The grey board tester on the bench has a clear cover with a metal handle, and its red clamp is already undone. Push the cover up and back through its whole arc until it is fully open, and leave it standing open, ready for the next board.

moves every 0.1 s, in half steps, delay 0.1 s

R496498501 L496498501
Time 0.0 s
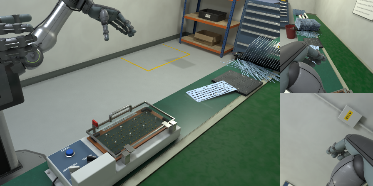C531 R442541383591490539539495408114t518487647i525624648m505625649r485625645l467623622e365630372 L485582504548569446423504436114t518513647i525376648m505376649r485375645l467377622e419558598

L501502494502504499500
L508510484503512498500
L517522469507520492500
L524532456509530488500
L527540446510536487500
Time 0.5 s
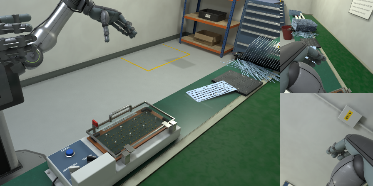C531 R442540383591490539539495408114t518487647i525624648m505625649r485625645l467623622e365630372 L486584502546569444420506441114t518513647i525376648m505376649r485375645l467377622e422560598

L526542442511540484500
L522546440509540483500
L518546438510540480500
L512544443509538483500
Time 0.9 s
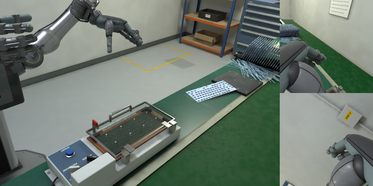C531 R442541383591490539539495408114t518487647i525624648m505625649r485625645l467623622e365630372 L491591492539569439409516461114t518513647i525376648m505375649r485375645l467377622e434571598

L506538452508532484500e564582491
L502532460505526486500e573602489
L501532462505526486500e561592488
L499540456506530485500
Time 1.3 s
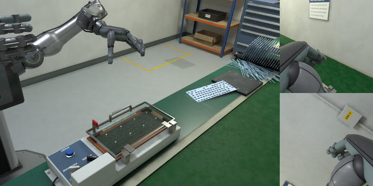C531 R442540383591490539539495408114t518487647i525624648m505625649r485625645l467623622e365630372 L493599482533569436406527481114t518513647i525376648m505375649r485375645l467377622e445584597

L495548448508534481500
L490552445507538477500
L487556444507538477500
R497498500 L484558447508538474500
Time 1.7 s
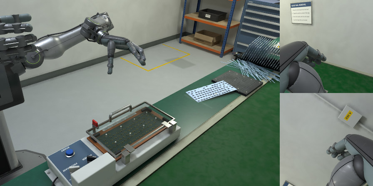C531 R442540383591490539539495408114t518487647i525624648m505625649r485625645l467623622e365630372 L493607474527569433407537501114t518513647i525376648m505375649r485375645l467377622e454599594

L478560449506538475500
L474562450508538474500
L469564450505538474500
L465566451505536474500
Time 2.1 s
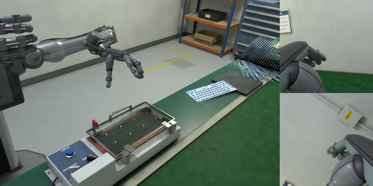C531 R442541383591490539539495408114t518487647i525624648m505625649r485625645l467623622e365630372 L490617464522569431417550523114t518513647i525376648m505375649r485375645l467377622e459616591

L460566455504536472500
L457568457504534469500
L455566461504534469500
L453564465501530472500
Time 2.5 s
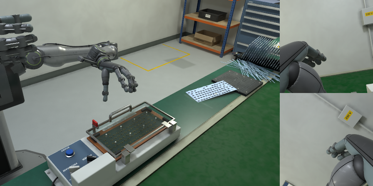C531 R442541383591490539539495408114t518487647i525624648m505625649r485625645l467623622e365630372 L483629456519568429433562541114t518513647i525376648m505375649r485375645l467377622e462638587

L458554472500526474500
L466542478500518480500
L476526486499512486500
L484512492
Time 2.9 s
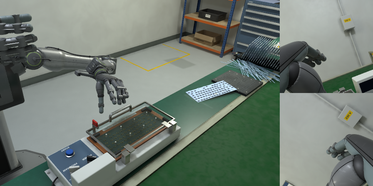C531 R442540383591490539539495408114t518487647i525624648m505625649r485625645l467623622e365630372 L477639451518565426452571551114t518513647i525376648m505375649r485375645l467377622e460658582

hold
L496500501
hold
hold
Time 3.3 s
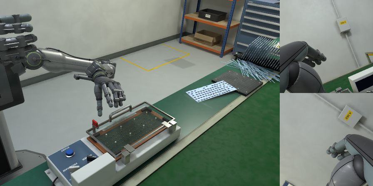C531 R442540383591490539539495408114t518487647i525624648m505625649r485625645l467623622e365630372 L475641449518564426455573552114t518513647i525376648m505375649r485375645l467377622e459662581

hold
hold
L496496501
hold
hold
L496496501
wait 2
L496514498
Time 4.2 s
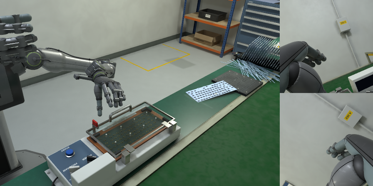C531 R442540383591490539539495408114t518487647i525624648m505625649r485625645l467623622e365630372 L475641450518564426455573552114t518513647i525376648m505375649r485375645l467377622e459661581

L496532495
L495544494
L492540493
L486526488
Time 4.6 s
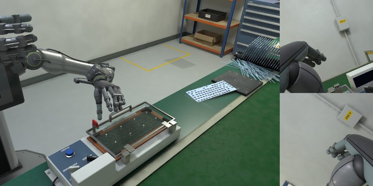C531 R442541383591490539539495408114t518487647i525624648m505625649r485625645l467623622e365630372 L475647449518564426455573552114t518513647i525376648m505375649r485375645l467377622e457668580

L481514482
L480504477
L480500475
L477496477
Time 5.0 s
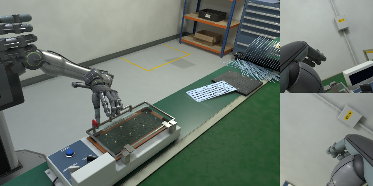C531 R442540383591490539539495408114t518487647i525624648m505625649r485625645l467623622e365630372 L472650446518564426455573552114t515513646i525376648m505375649r485375645l467377622e455677574

L473498478t505499501
L472496486t506499501
L472496494t508500501
L478496502t509503500
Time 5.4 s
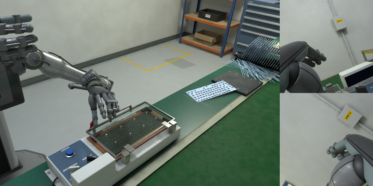C531 R442541383591490539539495408114t518487647i525624648m505625649r485625645l467623622e365630372 L469650443518565426456573553114t513509648i525376648m505375649r485375645l467377622e455683567

Lt508506499
Lt506508498
L494500502501500502500t505510497
Lt505512497
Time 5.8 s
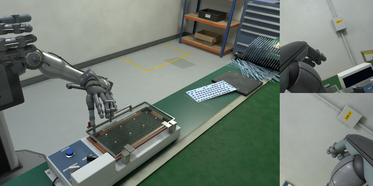C531 R442541383591490539539495408114t518487647i525624648m505625649r485625645l467623622e365630372 L467649443518564425456573552112t518506649i525376648m505375649r485375645l467377622e454684566

Lt504513496
Lt504515496
L501490502t501501499i500503501m500503500r500504500l500502501
L511472501t500496499i500507501m500507500r500507500l500505503
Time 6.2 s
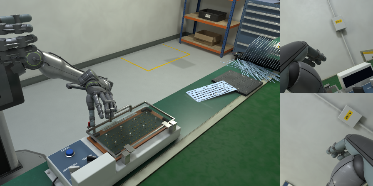C531 R442541383591490539539495408114t518487647i525624648m505625649r485625645l467623622e365630372 L467649442517565426456573553112t518506649i525376648m505376649r485375645l467377622e454684566

L519458511501500494500t499493499i500510500m500510500r500509500l500507504
L518452529502504483500t499489500i500510500m500511500r500510500l500507503
L507466548505510474500t499489500i500509500m500510500r500510500l501507503
L494490560509514465500t500494500i500509500m500510500r500511500l500505502
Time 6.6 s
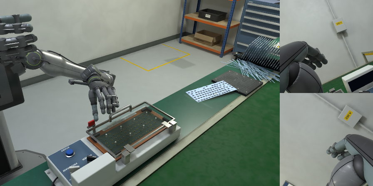C531 R442541383591490539539495408114t518487647i525624648m505625649r485625645l467623622e365630372 L471643445520564426460574554091t518497648i525389649m505388649r485387645l467388628e458675570

L479518561511518461500t500496500i500504500m500505500r500505500l500504502
R496498501 L468544557512522460500t500498500i500503500m500505500r500505500l500504501
L463566547509522463500t500497500i500501500m500501500
L461580535502520466500t500488500i500506500m500502500
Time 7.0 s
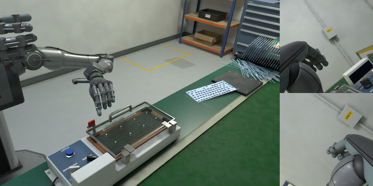C531 R442540383591490539539495408114t518487647i525624648m505625649r485625645l467623622e365630372 L468647455527564428484577562078t518491648i525395649m505396649r485396645l468395630e455656591

L467580523495512474500t500499500i500501500
R497498500 L477566513493506481500t500503500i500501500
L488542507493500488500m500501500
L494520502
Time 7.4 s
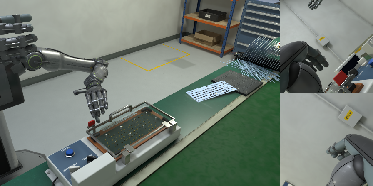C531 R442540383591490539539495408114t518487647i525624648m505625649r485625645l467623622e365630372 L463660459531557424501580560074t518489648i525398649m505397649r485397645l468395630e444667598

hold
hold
hold
L497496502
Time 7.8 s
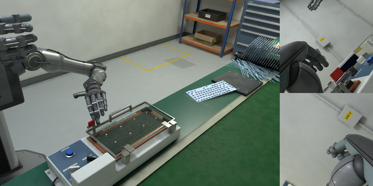C531 R442540383591490539539495408114t518487647i525624648m505625649r485625645l467623622e365630372 L463661459532556424501580559075t518490648i525398649m505398649r485397645l468395630e441673597

hold
hold
L508500491
L518502481
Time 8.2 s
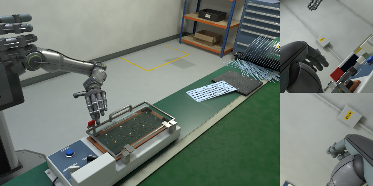C531 R442540383591490539539495408114t518487647i525624648m505625649r485625645l467623622e365630372 L463661459532556424501580560075t518490648i525398649m505398649r485397645l468395630e441673598

L526502472
L527498469
L522490473
L518480478503498500500
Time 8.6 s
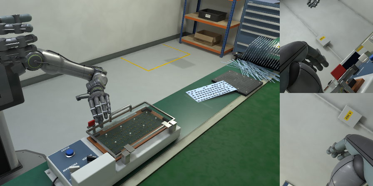C531 R442541383591490539539495408114t518487647i525624648m505625649r485625645l467623622e365630372 L468662454532556424501580560075t518491648i525398649m505398649r485397645l468395630e442679592

L512464486503496500500
L509448488506494501500
L507428487507492499500t494490500
L511410481509490498500t493486500
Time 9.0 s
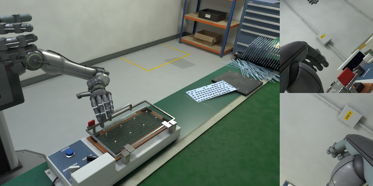C531 R442540384591490539539495408114t518487647i525624648m505625649r485625645l467623622e365630372 L470657452533558426498579561085t524501648i525398649m505398649r485397645l468395630e447678587

L520396474507488499500t491484500
L529388465507486502500t491483500
L538388458505486504500t491483500
L546390452502484503500t492483500
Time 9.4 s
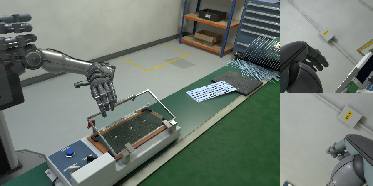C531 R442540383592490539539495408114t518487647i525624648m505625649r485625645l467623622e365630372 L474641448537563432492576565080t519496647i525398649m505398649r485397645l468395630e458666579

L554396446500484503500t494484500
L560402441496484505500
L568412435494486505500t495486500
L573422431492486506500
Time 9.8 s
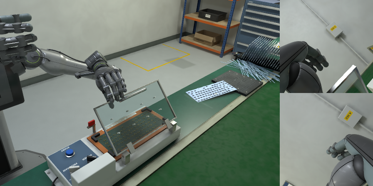C531 R442540383591490539539495408114t518487647i525624648m505625649r485625645l467623622e365630372 L484624439541565436483575564074t517490648i525398649m505398649r485397645l468395630e468662559

L576434429491486505500t497488500
L576446429491486505500t497490499
L573458431492486503500
L565470437494488502500t498491499
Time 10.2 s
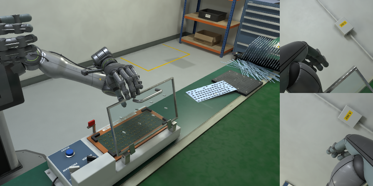C531 R442541383592490539539495408114t518487647i525624648m505625649r485625645l467623622e365630372 L497614427543564436475576559072t516488648i525398649m505398649r485397645l468395630e473663536

L556482444496490501500
L546490452496492501500t499494500
L538494461497492500500t500495500
L530496470497494500500
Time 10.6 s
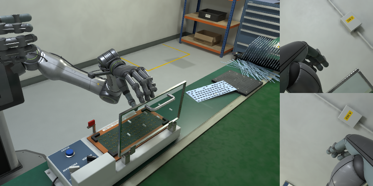C531 R442540383591490539539495408114t518487647i525624648m505625649r485625645l467623622e365630372 L507612418545564437470577556071t515487648i525398649m505398649r485397645l468395630e472663521

L522498476497496500500t501496500
L518498481
L510498487498498501500t501497500
Lt501497500
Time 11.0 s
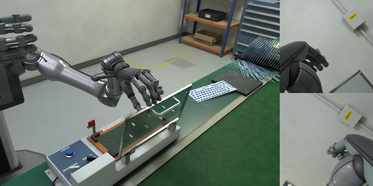C531 R442540383591490539539495408114t518487647i525624648m505625649r485625645l467623622e365630372 L511611414546563438468577555072t516488648i525398649m505398649r485397645l468395630e471664514

Lt501497500
L499500498499500498500
hold
Lt502496500
L489502506t502500500i500497500m500497500r500497500l500499500
